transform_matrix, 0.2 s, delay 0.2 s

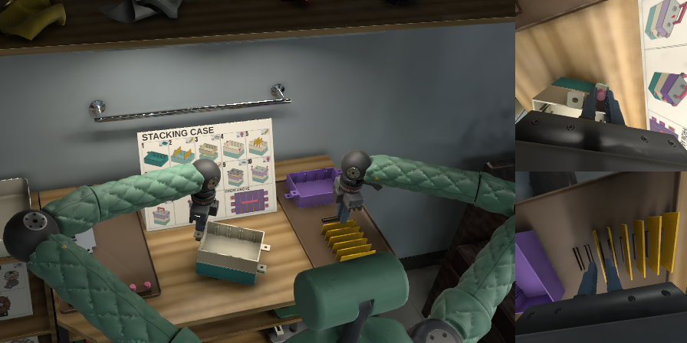R 669 -308 71, 0 0 -100, -100 -3 0, 16. L 684 138 85, 0 0 -100, 89 -45 0, 15. Camera -627 538 1455, 71 -30 -64, -30 -95 11
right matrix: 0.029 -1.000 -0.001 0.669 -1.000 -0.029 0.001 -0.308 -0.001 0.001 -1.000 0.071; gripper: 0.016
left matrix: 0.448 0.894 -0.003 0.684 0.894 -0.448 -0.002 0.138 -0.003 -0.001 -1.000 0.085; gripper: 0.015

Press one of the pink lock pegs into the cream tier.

right matrix: 0.029 -1.000 -0.002 0.669 -1.000 -0.029 0.000 -0.308 0.000 0.002 -1.000 0.071
left matrix: 0.448 0.894 -0.003 0.684 0.894 -0.448 -0.002 0.138 -0.003 -0.001 -1.000 0.072; gripper: 0.000
